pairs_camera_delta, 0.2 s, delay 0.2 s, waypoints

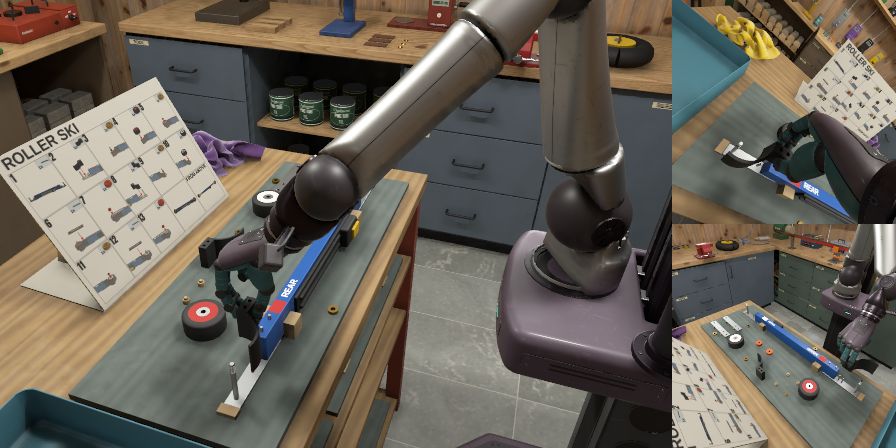R -122 117 794, 0 84 55, -94 -19 28, 11, tips 15 34 125, 24 60 125, 6 60 125, -10 42 56, -22 42 51. Base. Camera 676, 1 -83 -55

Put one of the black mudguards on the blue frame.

position x=+0 y=+24 z=+16 rotation rx=-0.1 ry=-0.1 rz=+0.0 grip=-11 thumb thumb_x=+1 thumb_y=+14 thumb_z=-5 index index_x=-1 index_y=-7 index_z=-2 middle middle_x=+0 middle_y=-8 middle_z=-3 ring ring_x=+0 ring_y=+0 ring_z=+0 little little_x=+1 little_y=-1 little_z=+1 | base forward=+0 left=+0 turn_left=+0.0
